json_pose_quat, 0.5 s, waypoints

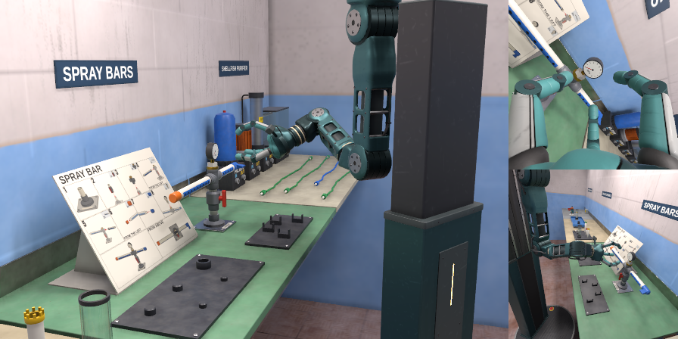R 468 110 259, 82 54 -18, 55 -67 50, 72, tips 0 -44 152, 38 22 153, -38 22 152. Base. Camera -782 1040 504, 77 -60 -20, -62 -79 -1
{"arm": {"position": [0.468, 0.110, 0.259], "rotation": [0.017, -0.652, -0.403, -0.642], "gripper": 0.072, "thumb": [0.000, -0.044, 0.152], "index": [0.038, 0.022, 0.153], "middle": [-0.038, 0.022, 0.152]}, "base": [0.000, 0.000, 0.000]}

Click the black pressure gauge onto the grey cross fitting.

{"done": true}
